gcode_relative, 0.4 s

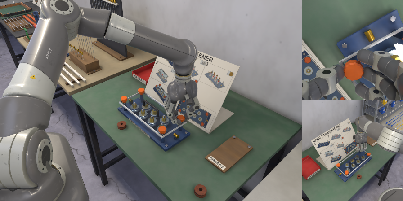R 604 180 91, 0 0 -100, -92 39 0, 26, tips 0 -24 176, 30 15 176, 0 25 179, -30 16 176. Base. Camera 161 -420 725, 37 71 -60, 88 -48 -4

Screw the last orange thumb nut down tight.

G91 G1 X2.1 Y3.4 Z1.1 A0.0 B0.0 C-0.8 S10.4
M100 (thumb) 0.0 1.3 -0.1
M100 (index) 0.0 -1.9 -1.1
M100 (middle) 0.0 -1.5 -1.0
M100 (ring) 0.0 -2.6 -1.1
